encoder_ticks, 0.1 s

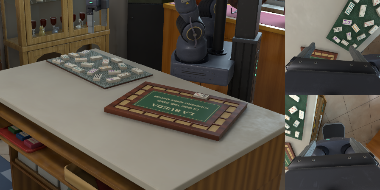R joints -52 16 -2 90 -12 89 52, 309 4 316, 0 0 -100, 0 -100 0, 110. L joints 31 9 -3 78 -16 82 -33, 364 512 248, 0 0 -100, 0 -100 0, 110. Torso joints 482. Base. Camera -448 2177 713, 32 -87 -38, -93 -35 3
1453,2229,2026,3078,1911,3065,2642,110,2405,2151,2017,2936,1863,2979,1670,110,482,0,0,2048

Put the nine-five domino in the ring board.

1453,2229,2026,3078,1911,3065,2641,110,2399,2159,2021,2936,1861,2975,1676,70,482,0,0,2048
